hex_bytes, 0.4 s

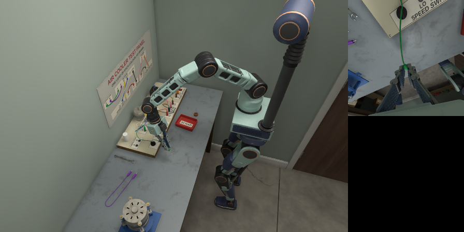R -62 1104 830, 30 93 -21, 57 1 82, 11. Base. Camera 1245, -1 72 69, 100 2 0

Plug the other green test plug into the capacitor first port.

7E27E162C822B8F868FFE800800800
